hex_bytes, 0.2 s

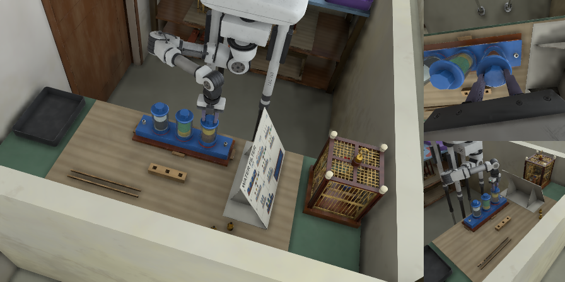R 75 1216 1026, 0 100 -1, 99 0 -16, 41. Base. Camera 1446, 5 80 60, 100 -7 0

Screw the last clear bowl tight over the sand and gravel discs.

80C7F98017FD816D0CACE800800800
